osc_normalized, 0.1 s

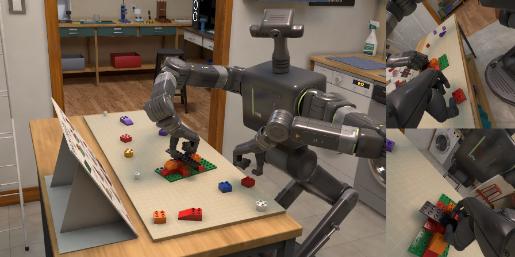R 472 4 60, 0 1 -100, -100 -4 0, 8, tips 17 30 107, 18 62 108, 6 45 63, -10 43 57, -22 41 51. L 351 189 55, 0 0 -100, -14 99 0, 14, tips 17 -26 107, 17 -67 108, 7 -43 74, -10 -40 66, -21 -39 60. Base. Camera 1183 1043 642, -55 -76 -35, -82 57 4

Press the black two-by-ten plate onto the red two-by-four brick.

[-0.001, -0.001, -0.021, 0.000, 0.000, 0.000, 1.00, 0.002, 0.006, -0.001, 0.000, 0.000, 0.000, 0.000, 0.000, 0.000, 0.000, 0.000, 0.000, 0.000, 0.000, 0.000, -0.002, -0.001, 0.001, 0.000, 0.000, 0.000, 0.70, 0.000, 0.000, 0.000, 0.000, 0.000, 0.000, 0.000, 0.000, 0.000, 0.000, 0.000, 0.000, 0.000, 0.000, 0.000, 0.000, 0.000, 0.000]
